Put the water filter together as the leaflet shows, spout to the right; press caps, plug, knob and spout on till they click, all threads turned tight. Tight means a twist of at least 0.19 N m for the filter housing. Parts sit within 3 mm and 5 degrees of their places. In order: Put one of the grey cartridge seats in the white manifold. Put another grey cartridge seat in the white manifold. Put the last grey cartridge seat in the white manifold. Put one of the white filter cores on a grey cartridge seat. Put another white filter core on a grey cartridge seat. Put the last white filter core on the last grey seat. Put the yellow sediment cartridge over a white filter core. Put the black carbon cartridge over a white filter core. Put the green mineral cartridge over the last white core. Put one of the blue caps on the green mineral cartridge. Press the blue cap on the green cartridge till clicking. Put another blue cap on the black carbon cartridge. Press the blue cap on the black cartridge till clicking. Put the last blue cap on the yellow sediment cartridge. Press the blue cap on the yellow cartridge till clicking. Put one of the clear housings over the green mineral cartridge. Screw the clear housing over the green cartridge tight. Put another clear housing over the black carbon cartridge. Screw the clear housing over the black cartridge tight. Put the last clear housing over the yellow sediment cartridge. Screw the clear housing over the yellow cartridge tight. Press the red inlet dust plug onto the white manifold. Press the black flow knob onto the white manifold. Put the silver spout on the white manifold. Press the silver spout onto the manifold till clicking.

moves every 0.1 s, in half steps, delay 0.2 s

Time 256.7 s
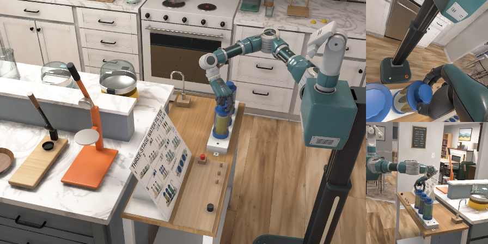C537 R549775654499600499571500430046t515516624i524577626m506577626r490540566l479539559e601713699

R504500500
hold
Rt500502500i500497500m500497500
Rt500505500i500494500m500494500
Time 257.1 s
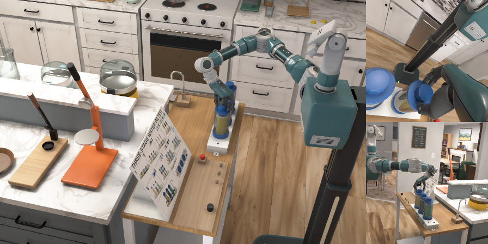C537 R549775654500600499586500449046t515516624i524577626m506577626r490540566l479539559e596711696

R501498497500502500500t500505500i500494500
R501498497500504500500t500505500i500493500m500494500
R504500498500506500500t500499500i500498500m500497500
R503500497501508502500t500507499i499495499m500496499
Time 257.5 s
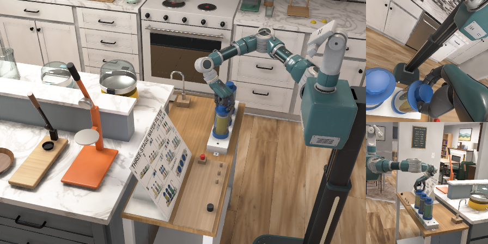C537 R549775654500600500586500449038t515519625i524572626m506572626r490540566l479539559e596711696

R501500497501512502500t501516497i499492498m500493497r500500497l500500498
R501500497500544500500t502524494i499489497m500490496l501500497
R501498497500584500500t503522494r500500497e558506529
R504498498500612500500t503523494i498487497m499488496r500500497l501501498
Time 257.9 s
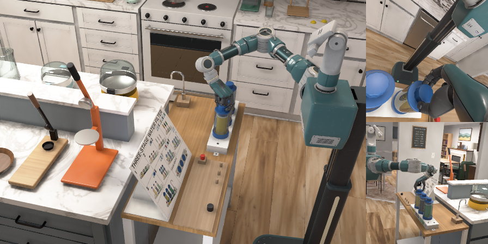C537 R549775654500600500583500444035t514520625i524570626m506571626r490540565l478539559e597711697

R504498498501618502500r500500497l501500498
R503498497501620502500r500500497l500500498e605518535
R503498497501620502500
R503498497501616502500t504522494m500488496r500501497l500500498
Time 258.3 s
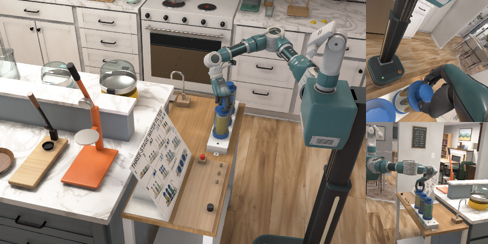C537 R549775654500600500531500405034t514521624i524570626m506571625r490540561l479540556e612713703

R503498497499610503500
R503498497499602503500l500501498
R503498497501592502500
R503498497500586500500r499501499l500501499
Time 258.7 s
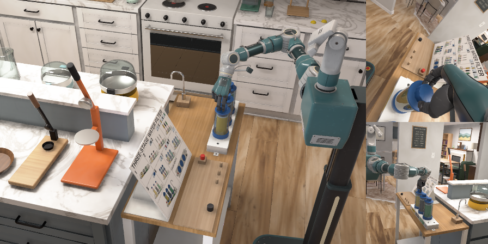C537 R549775653500600501453501412034t514521624i524570626m506571625r491540558l479540553e631717708

R503498497502586499500
R503498497502586499500
R503498497503586501500r500502499l500501499
R503498497501590502500
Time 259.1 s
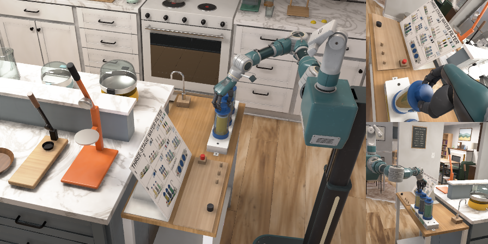C537 R549776654501600500411501455034t514522624i524570626m506571625r490541557l478541552e639720708

R503498497503596501500
R502500495502604499500
R502500495502612499500
R502500495502616499500e364468463
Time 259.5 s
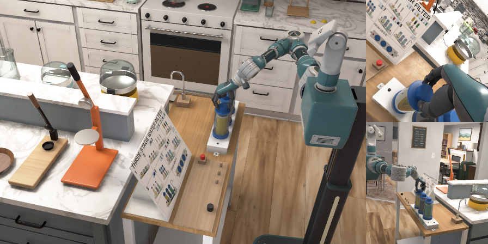C537 R549776654500600499403500524034t515522624i524570626m506571625r490543556l478542551e627717707

R500500496502620499500
R500498496503620497500e376472447
R500500496501620497500e393462440
R502498495503594497500e426452450
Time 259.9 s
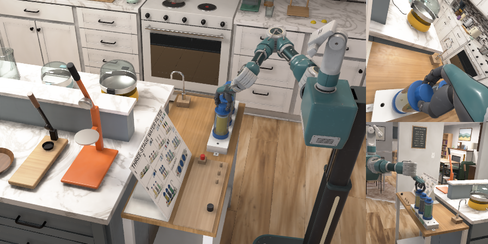C537 R549776654499600499442501581034t515522624i524570626m506571625r490543556l478542551e608713702

R502498495504552498500t505522494
hold
hold
hold
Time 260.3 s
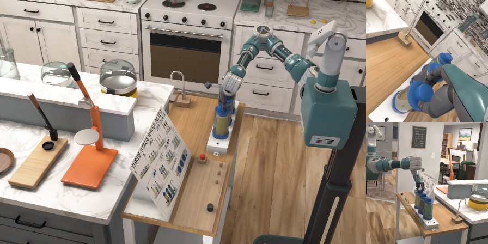C537 R549776654500600500501500600034t514522624i524570626m506571625r490543556l478542551e592706693

R500498496t503517496i499489497m500491497
Rt501506499i499496499m500497499
Rt500499500i500501500m500501500
R500498496500492500500t500499500i500501500m500501500
R500498496500456500500t500498500i500501500m500501500
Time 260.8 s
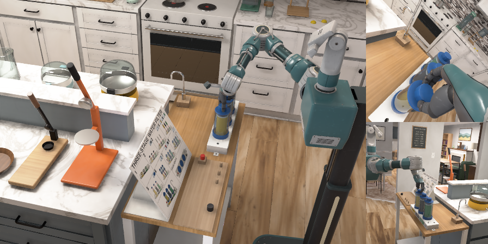C537 R549776654500600500502500600036t515521624i524572626m506572626r490543556l478542551e592706692

R501498497500418500500t500498500i500502500m500502500e559500535
R504498498500396500500t500495500i500506500m500504500r500499501l500499501
R506498498500390500500t500497500i500505499m501504499r500499502l500500503
R506500498500390500500m501502499r500498506l500499504e623530551
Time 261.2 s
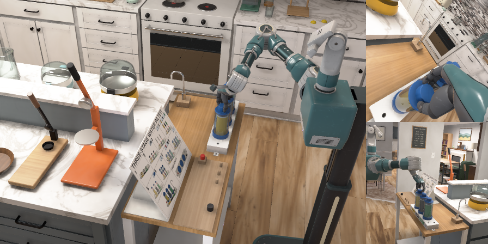C537 R548776654500600500466500594040t515519624i524574626m506574626r490543556l478542551e597706696

R504498498501390502500i499500500r500499504l501498506
R503498497501392502500i500499500r500497504
R503498497501396502500i500499500r500498503l500500502
R501498497498404501500r500499503l500500502
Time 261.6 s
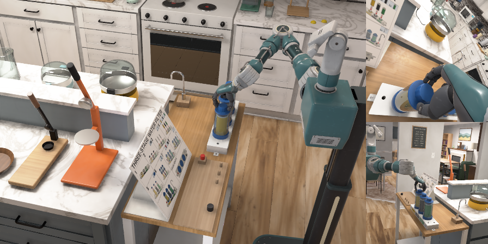C537 R549776653501600500411501545046t515516624i524578625m507577625r490541561l478540557e619711705

R500498500498408501500
R500498500498412501500
R502498499498414501500r500501501
R502498499498416501500r500501501
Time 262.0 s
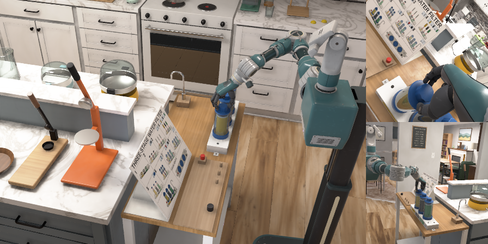C537 R549776653501600501402501479046t515516624i524577625m507577625r490539564l478540559e637719708

R502498499500414500500r500501501
R501498497500410500500
R501500497500406500500r500500501
R501500497500398500500
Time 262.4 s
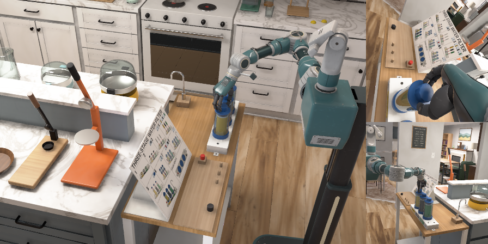C537 R549775654500600501430501428046t515516624i524577625m507577625r490540565l478540559e637719708

R503500497499392498500
R503498497499388498500
R503500497499388498500
R501500497500390500500e403486468
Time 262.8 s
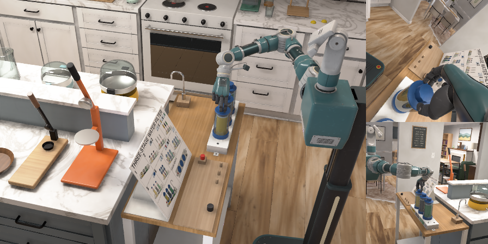C537 R549775654500600500493500400046t515516624i524577625m507577625r490540566l478540559e624716707

R501500497500390500500
R502498499502388499500e413482460
R504500498502404499500
R502500499502444499500
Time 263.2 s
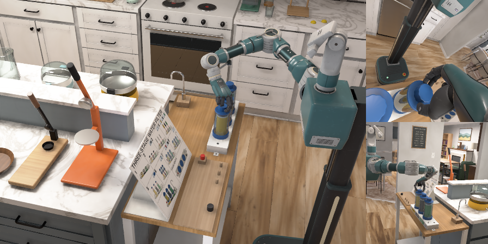C537 R549775654499600499564500423046t515516624i524577625m507577625r490540566l478540559e605714701

R503500501502480499500
hold
hold
Rt500502500i500499500m500499500
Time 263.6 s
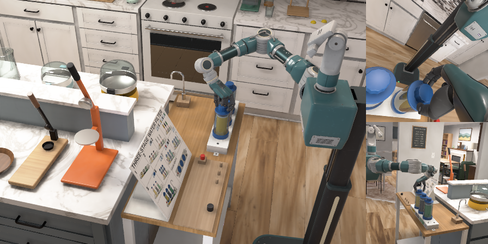C537 R549775654500600499587500450046t515516624i524577625m507577625r490540566l478540559e596712696

R502500495502502499500t500505500i500495500m500496500e499494498
R503500497500504500500
R503498497500506500500t500504500i500495500m500496500
R504498498500508500500t500499500i500495500m500496500
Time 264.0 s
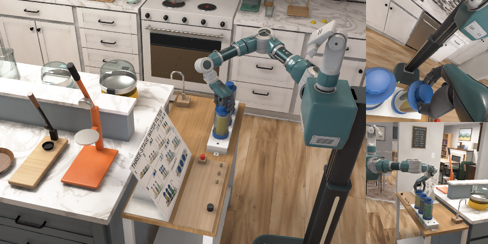C537 R549776654500600500586500449041t515519624i524574625m507575625r490540566l478540559e596712696

R504498498500518500500i500498500m500496500
R503500497501550502500t500501500m500501500
R501500497501584502500t502518497i499492498m499494498r500500498l501500499e558504529
R502500499500602500500t503534490i498484496m499486495r500500497l501500498
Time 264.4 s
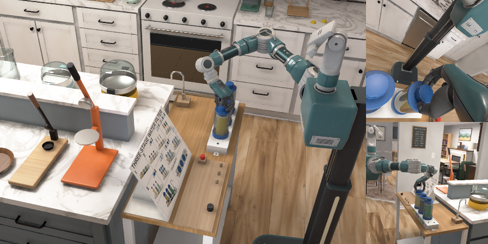C537 R549775654500600500581500441038t515518624i524571626m507572625r490540566l478540559e597712697

R504498498500608500500t506544482i497478493m499479492l501500497
R503498497500608500500i497477493r500500497
R505496496501608502500t507543482i497476492m500478491r500500497l500500498
R505496496501608502500r500500497l500500498e598514520
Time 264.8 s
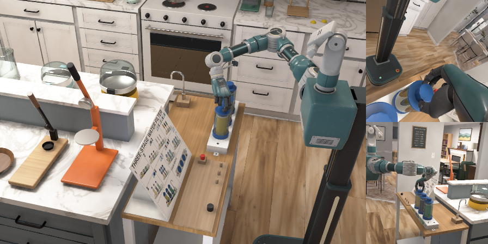C537 R549776654500600500524500403033t513522624i524570625m506571625r490540563l479540557e611714703

R503498497501608502500t508542482i496476492r500500497l500501498
R503498497501602502500
R503498497499596503500t510543481r500501497l500501498
R503498497501590502500
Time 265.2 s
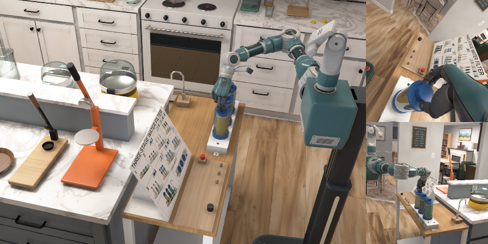C537 R549776654500600501452501412033t512522624i526569625m507571625r490540560l479540554e630717707

R503498497500588500500
R502498495500586500500t510542482r499501499l500501498
R502498495501586502500
R502498495503586501500
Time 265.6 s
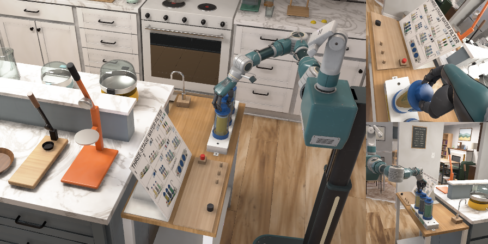C537 R549776654501600500410501456033t512523624i526569625m507571625r490541558l478541553e639720708

R502498495501582502500r500501499
R502498495500574500500
R502498495500566500500t511543482r500502499
R501498497502564499500
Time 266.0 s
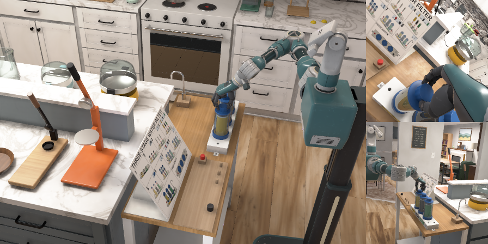C537 R549776654500600499401500512033t512523624i526569625m507571625r490542556l478542551e635719708

R503498497502554499500t515543481m497477490
R503498497502540499500
R504498498500490500500
Rt519543481i494477491
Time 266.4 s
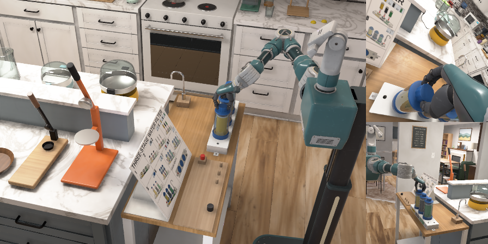C537 R549776653500600499414500550031t507523623i526568625m506572625r490543556l478542551e621716706

hold
hold
R501498497
Rt512530490i497483495m501485495
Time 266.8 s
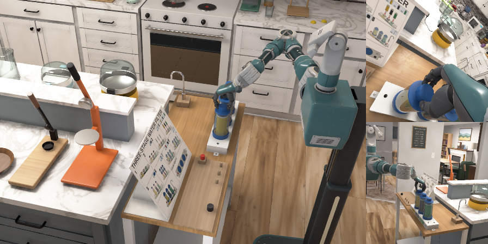C537 R549776653500600499409500541032t511523624i524570625m504571625r490543556l478542551e625717707

Rt503507499i499496499m500496499
Rt500499500i500501500m500501500
Rt500499500i500501500m499501500
Rt501499500i500502500m500502500
Rt501499500i500502500m500502500
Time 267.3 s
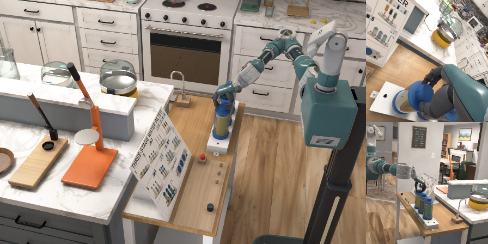C537 R549776653500600499409500541036t510521624i525571626m504573625r490543556l478542551e625717707

R503496497t502493500i499506500m500507500r500499502l500499501
R501484497t503493500i499507500m501507500r500500504l501497503
R500470496t503496500i499504500m502504500r500499504l500499504
R499456494500498500500m502499500r500497504l500499503
R496452486500490500500t502501500i500499500r500497504l500501504
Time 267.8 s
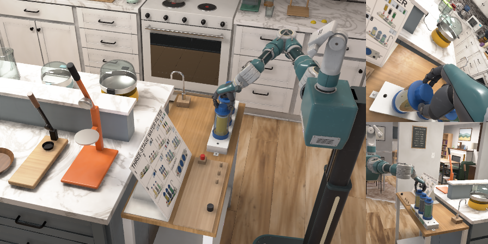C537 R549775653500600499409500542048t512515624i524577626m504579625r490543558l478541552e624717707

R490466476500466500500t501501500r500499504l501499504
R483486466500440500500t501501500r500501503l501499504
R480502459500426500500r500500502
R478506455499424503500r500500502e504498498
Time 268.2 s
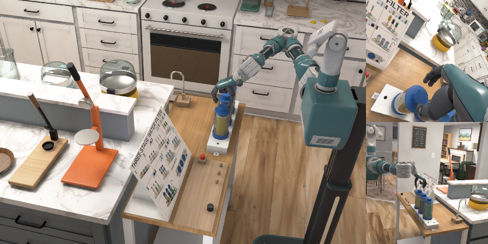C537 R548767651500600499406500533048t515515624i524578626m506578625r490540563l478540557e625715707

R477510453499424503500
R475512452498422501500
R477518453500422500500
R476522456498422501500
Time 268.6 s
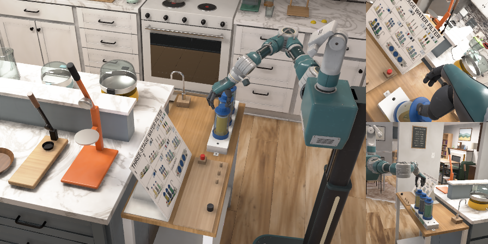C537 R543768643500600499402500482048t515515624i524578626m506578625r490540566l479539560e625715707

R480526459498424501500
R481528460498424501500
R485530465499424503500e442510482
R486532469499422503500e435512476
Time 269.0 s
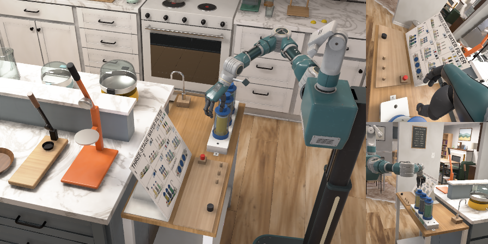C537 R538772635501600500425501434048t515515624i524578626m506578625r490540566l479539560e616714705

R487534471498422501500
R487536471500422500500
R487538471500422500500
R487540471499422503500e423528453
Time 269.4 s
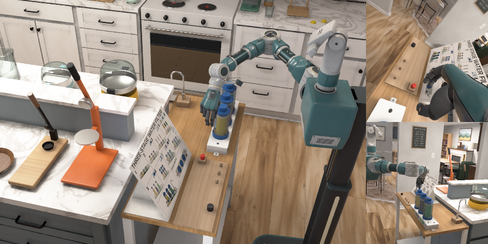C537 R535779629501600499468500405048t515515624i524578626m506578625r490540566l479539560e603717700

R488542473499424503500e422524447
R488542473501424502500
R488544473501424502500
R485544471500422500500
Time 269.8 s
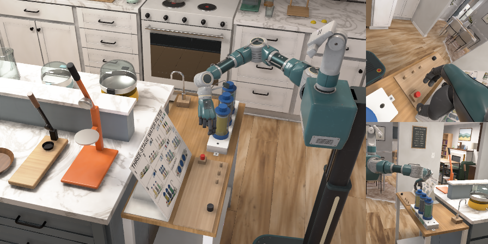C537 R532787623500600499521499402048t515515624i524578626m506578625r490540566l479539560e587722691

R486544473500422500500e431526421
R486542473501424502500e433520416
R488542473501424502500e444520417
R489544474501428502500e451524417
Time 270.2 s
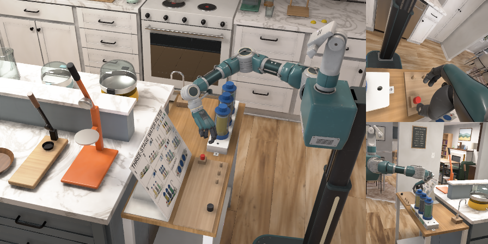C537 R528796618501600499568499427048t515515624i524578626m506578625r490540566l479539560e573728677

R490548478501442502500e462526427
R494548485501460502500
R499542492501480502500
R501530497
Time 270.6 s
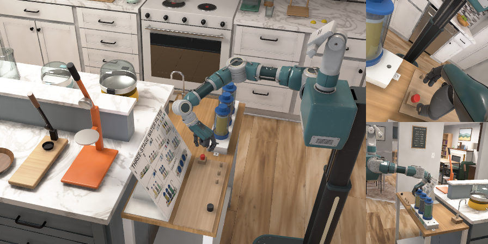C537 R526805614501600499595499467048t515515624i524578626m506578625r490540566l479539560e563732662

R502514499
hold
hold
R503514497t500504500i500495500m500496500
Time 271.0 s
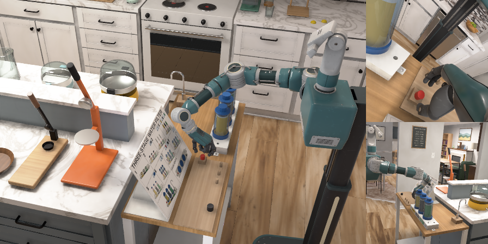C537 R525811613500600499597500476048t515515624i524578626m506578625r490540566l479539560e562736658

R503528497t500505500i500494500m500495500
R505532496i500494500m500495500
R503522497t500504500i500494500m500495500
R503512497t500503500i500494500m500495500
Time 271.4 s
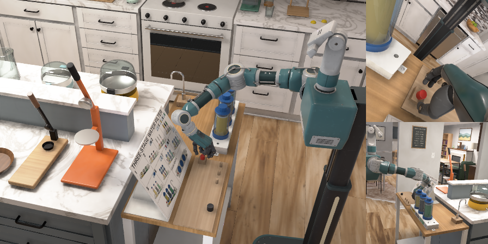C537 R525816613500600500597500476038t515519624i524572626m506573625r490540566l479539560e562739657

Rt500503500i500494500m500495500
Rt500504500i500494500m500495500
Rt500504500i500494500m500495500
Rt500504500i500494500m500495500
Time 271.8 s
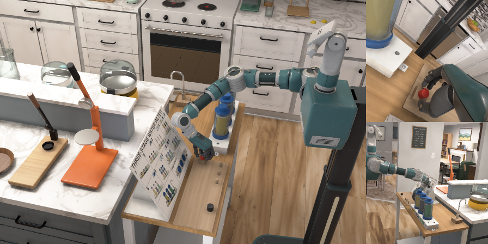C537 R525817613500600500597500476029t515522624i524566626m506568625r490540566l479539560e562740656

Rt500504500i500493499m500495500
Rt500504500i500493499m500495500
Rt500504500i500499500m500495500
Rt500499500m500495500
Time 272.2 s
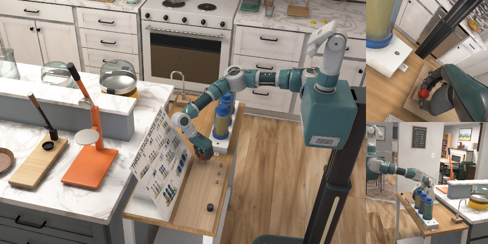C537 R525817613500600500597500476018t515527624i524559626m506562625r490540566l479539560e562740656

Rm500495500
Rt500506499i499495499m500498499
Rt501511498i499493498m500497498r500500497l500500498
Rt501512497m500497497l501500497
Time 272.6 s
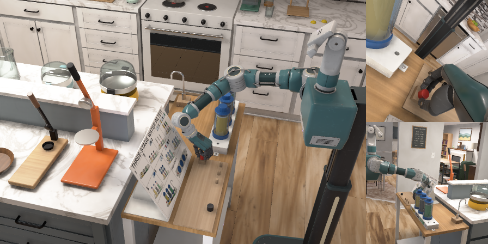C537 R525817613500600500597500476017t515526624i524559626m506558626r490540566l479539560e562740656

R502494499t501511498i499493498m500495498r500500497
R502482499m500495498r500500497l501501497
R504464500i498493498r500500497e497476508
R509448505r500500497l500500498
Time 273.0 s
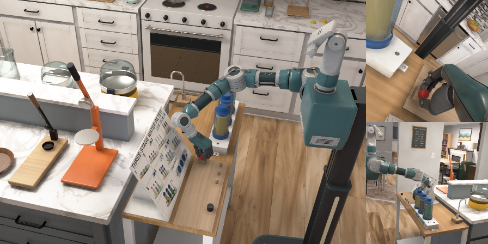C537 R525817613500600500597500476014t515528624i525557626m506558625r490540563l479539557e562740656

R523446523r500500497l500500498
R547454552
R564466577502498499500t502511497r500501497l500501498
R572470586t502512497m499495498l500501498e558474588
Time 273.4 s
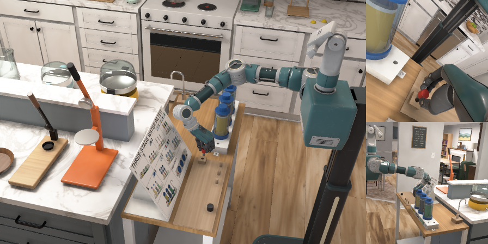C537 R528807616500600500597500476014t514528625i524557626m507558625r490540559l479540554e563734661

R567480578t502513496i498492497m499494497e557478576
R557496565t503514496r500501499l500501499e550486559
R541514543i498491497
R520522520r499502499
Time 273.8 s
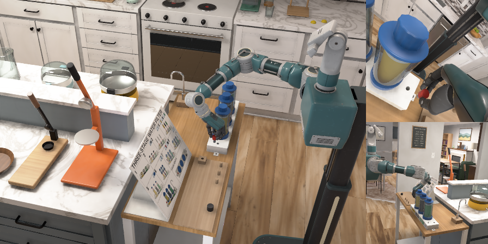C537 R542802633499600500597501477014t514529624i524557626m506558625r490541557l478541552e575728679

R506522504t502514496
R501512497
hold
hold
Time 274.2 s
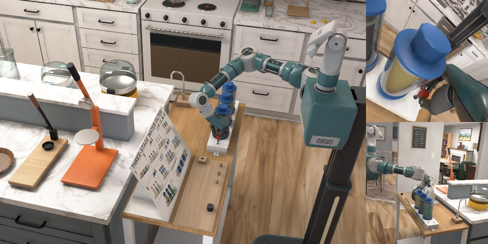C537 R545806637500600500597500477014t515529624i524557626m506558625r490543556l478541551e579729683

hold
hold
R501504497
R502508499
R503512501
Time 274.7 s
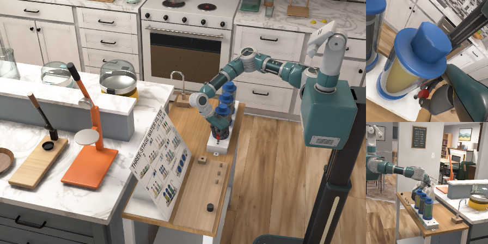C537 R545806637500600500597500477014t515529624i524557626m506558625r490543556l478541551e579730683

R503510501
R502508499
R501506497
R500506496m500495498
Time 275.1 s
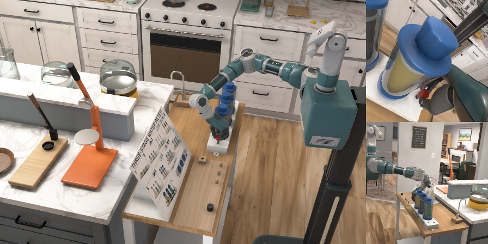C537 R545809637500600500597500477014t515529624i524557626m506558625r490543556l478541551e579731683

R501506497
R501506497
R502508499
R503508497
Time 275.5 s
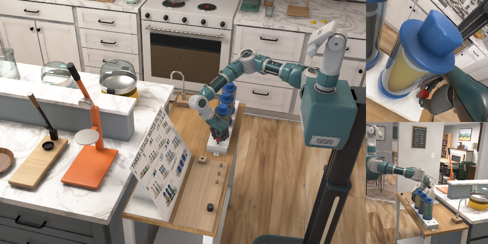C537 R545810637500600500597500477014t515529624i524557626m506558625r490543556l478541551e579732683

R503510497
R501510497
R502510499
R502508499
